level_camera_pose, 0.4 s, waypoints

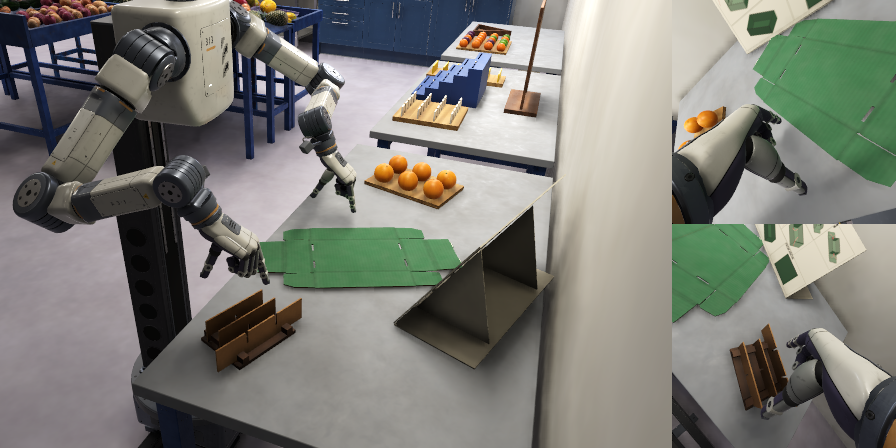R -168 628 876, -10 99 -2, 99 10 1, 72, tips 15 -12 123, 15 106 124, 6 44 75, -10 40 66, -22 39 60. L 22 703 1342, -19 98 6, -94 -19 30, 72, tips 15 12 123, 15 -106 124, 6 -44 74, -10 -40 66, -22 -39 60. Base. Camera 1624, 2 50 87, 100 -4 0
R458657469490599498599510501072t500500500i500500500m500500500r500500500l500500500 L505676586481598506406481530072t500500500i500500500m500500500r500500500l500500500 B500500500

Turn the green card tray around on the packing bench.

R482666484485599497598515514071l500499501 L505683588481598506407480530072r499500500l501500500
